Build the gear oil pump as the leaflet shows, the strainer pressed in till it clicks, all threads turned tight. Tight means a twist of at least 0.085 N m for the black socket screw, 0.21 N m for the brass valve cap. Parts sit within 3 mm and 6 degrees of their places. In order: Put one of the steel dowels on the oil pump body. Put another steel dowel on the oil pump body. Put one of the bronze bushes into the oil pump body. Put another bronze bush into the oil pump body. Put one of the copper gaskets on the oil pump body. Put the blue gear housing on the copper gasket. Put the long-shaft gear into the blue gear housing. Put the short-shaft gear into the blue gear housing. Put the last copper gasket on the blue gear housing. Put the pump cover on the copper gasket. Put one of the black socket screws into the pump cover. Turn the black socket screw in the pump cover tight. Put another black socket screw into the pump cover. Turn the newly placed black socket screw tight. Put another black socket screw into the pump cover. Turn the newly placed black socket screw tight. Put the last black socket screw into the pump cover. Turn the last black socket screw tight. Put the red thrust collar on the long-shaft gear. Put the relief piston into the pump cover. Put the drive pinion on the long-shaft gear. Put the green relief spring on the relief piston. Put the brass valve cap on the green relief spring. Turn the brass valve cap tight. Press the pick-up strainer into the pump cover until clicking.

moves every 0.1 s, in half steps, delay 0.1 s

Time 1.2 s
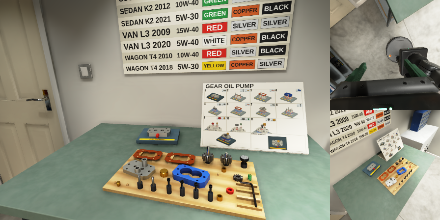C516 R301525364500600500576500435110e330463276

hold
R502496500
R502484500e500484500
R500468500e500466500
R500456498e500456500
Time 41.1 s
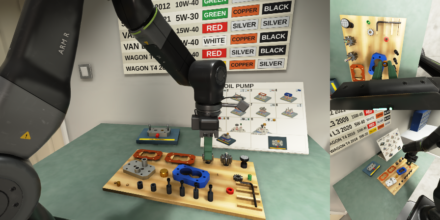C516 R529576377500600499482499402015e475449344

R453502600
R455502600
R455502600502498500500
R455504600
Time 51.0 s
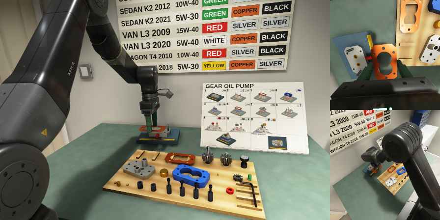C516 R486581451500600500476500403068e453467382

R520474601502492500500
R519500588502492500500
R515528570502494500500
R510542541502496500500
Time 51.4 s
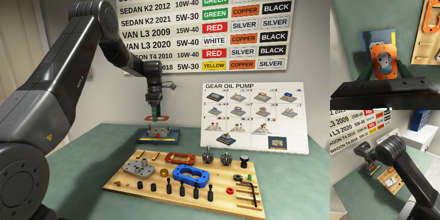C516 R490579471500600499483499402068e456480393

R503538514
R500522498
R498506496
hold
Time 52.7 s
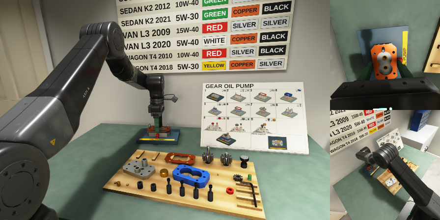C516 R491594475499600500484500401068e457492400

hold
hold
hold
R500498498500500498510
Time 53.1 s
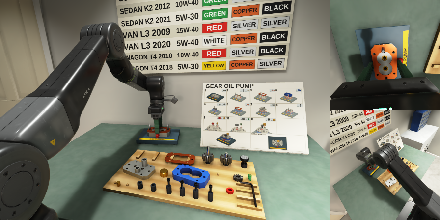C516 R491595475500600500484500401068e457492400

hold
R498498498500500500500
hold
R500498498
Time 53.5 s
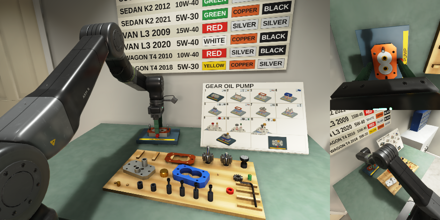C516 R491595475500600500484500401078e457492400

hold
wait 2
R500474498500500500506
R501448494
R506426477500502500500
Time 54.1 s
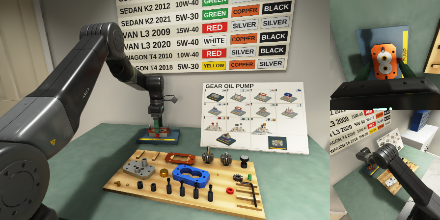C516 R491593475500600500484500401078e457491400

R513422453500506500500
R522448424500510500500
R530486403500512500500
R533512395500514500500
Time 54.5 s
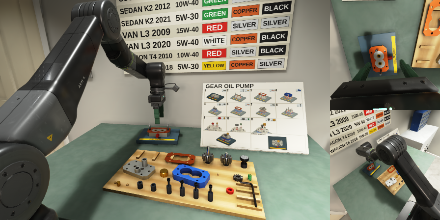C516 R494579466500600500480500402084e458478391

R533518393498514500500
R531520393498514500500
R533520395500514500500
R533522395500514500500
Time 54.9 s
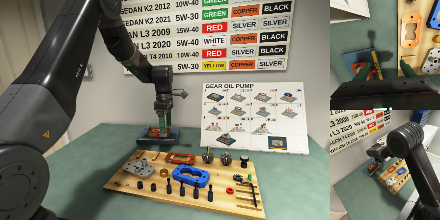C516 R501583443500600500470500405084e462468380

R531522395500514500500
R531522395498514500500
R531520395498514500500
R531520393500514500500
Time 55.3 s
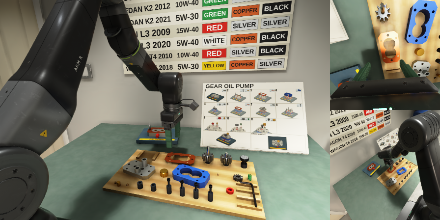C516 R508588420500600500460500409084e467462372

R531520395500514500500
R531520399498512500500
R528520406498512500500
R522514428500510498500
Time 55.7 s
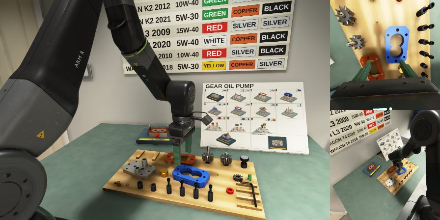C516 R515593398499600500451500413084e473459364

R513508451500506498500
R505504474
hold
hold
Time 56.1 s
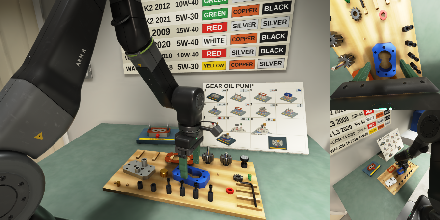C516 R519595387500600500446500416084e477458360

R498498500
hold
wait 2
R496498500
hold
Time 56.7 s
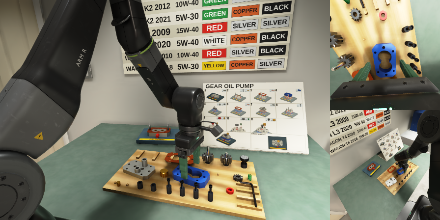C516 R519595387500600500446500416084e477458360

hold
hold
R498512498
R498526498
R498528498
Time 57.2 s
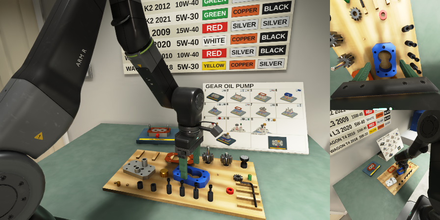C516 R519596387500600500446500416084e478459361

R498522498
R498512498500502500500
hold
R498498500500500500500
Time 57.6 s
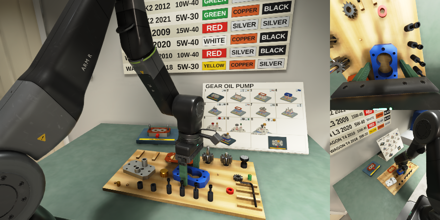C516 R519601387500600500446500416084e480462363

hold
R498498498500500500474
hold
hold
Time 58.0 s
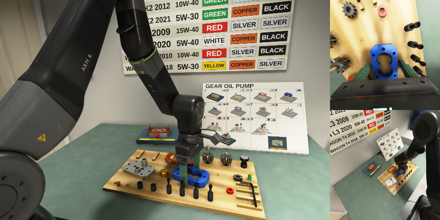C516 R519601387500600500446500416084e480462363

hold
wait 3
R498476498500498500500
R498450502
R494424515502498500500
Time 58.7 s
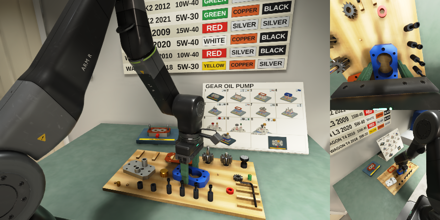C516 R519600387500600500446499416068e479461363

R486412533500496500500
R480424560500492500500
R471448583500488500500
R468470597500488500500
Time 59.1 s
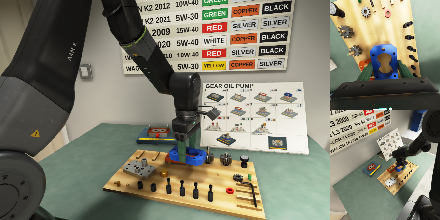C516 R516583394500600500449500414068e471454357

R465480601500488500500
R465486601502486500500
R465486601502486500500
R465484601502486500500
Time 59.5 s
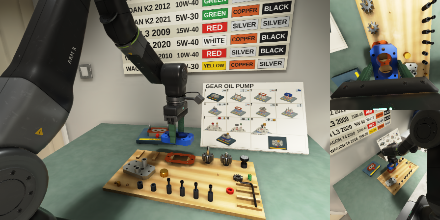C516 R509579416500600500458500409068e465457365

R465484601500486500500
R465484601500486500500
R467486601502486500500
R467486601502486500500
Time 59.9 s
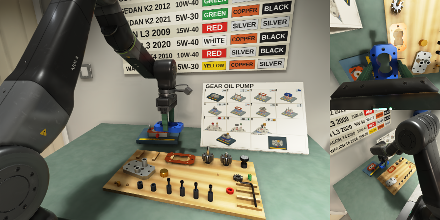C516 R502576438500600499468499405068e461463375

R467486599502486500500
R465486601502486500500
R468490597500488500500
R471516583500490500500
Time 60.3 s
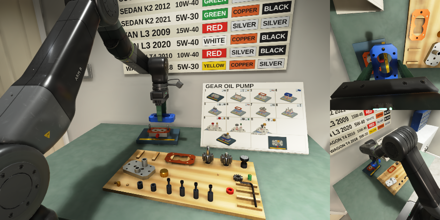C516 R495573461500600500478500402068e458473387

R477544562502492500500
R488550533
R497538510502498500500
R500520498
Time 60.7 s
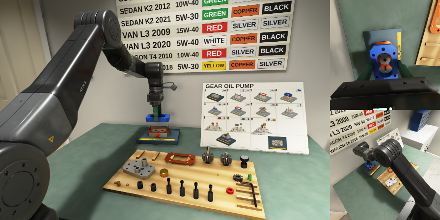C516 R490581475500600500483499401068e456485397

hold
hold
hold
hold
R500502496
